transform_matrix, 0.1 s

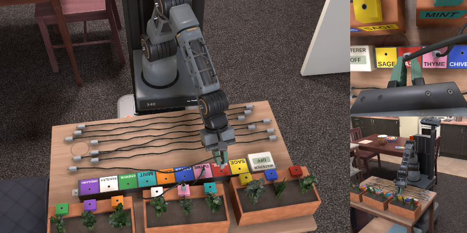R 566 148 834, 49 10 -86, 17 -98 -2, 12. Base. Camera 1196 -68 1886, -61 7 -79, 11 99 0
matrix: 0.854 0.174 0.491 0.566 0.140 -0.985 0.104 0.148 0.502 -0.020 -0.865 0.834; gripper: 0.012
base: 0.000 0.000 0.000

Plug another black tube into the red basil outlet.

matrix: 0.853 0.177 0.491 0.566 0.144 -0.984 0.106 0.148 0.502 -0.020 -0.865 0.826; gripper: 0.000
